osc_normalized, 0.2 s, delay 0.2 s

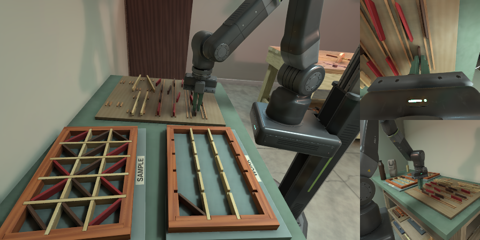R 427 155 33, 0 0 -100, -100 -8 0, 5. Camera 388 796 368, 13 -84 -53, -98 -20 8

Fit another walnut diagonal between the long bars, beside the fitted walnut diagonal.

[0.000, -0.004, 0.038, 0.000, 0.000, 0.000, 1.00]
